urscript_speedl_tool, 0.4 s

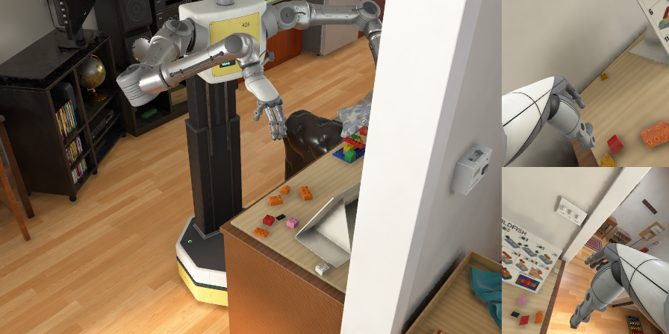R 44 731 1274, 0 100 0, 53 0 -85, 104, tips 9 -10 133, 25 112 135, 7 113 135, -11 113 131. L 649 1044 1742, -1 100 0, -57 -1 82, 20, tips 16 -25 122, 17 -77 123, 7 -47 80, -11 -43 71. Base. Camera 1187, -1 57 82, 100 2 0

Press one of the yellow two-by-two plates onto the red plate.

speedl(in_tool([0.001, -0.001, -0.001, 0.00, 0.00, 0.00]), a=5) # right
rq_move(0) # right
set_thumb([0.000, 0.000, 0.000]) # right
set_index([0.000, 0.000, 0.000]) # right
set_middle([0.000, 0.000, 0.000]) # right
set_ring([0.000, 0.000, 0.000]) # right
speedl(in_tool([-0.081, 0.136, 0.127, -0.01, 0.00, -0.63]), a=5) # left
rq_move(204) # left
set_thumb([0.000, 0.000, 0.000]) # left
set_index([0.000, 0.000, 0.000]) # left
set_middle([0.000, 0.000, 0.000]) # left
set_ring([0.000, 0.000, 0.000]) # left
set_base([0.000, 0.000, 0.000])
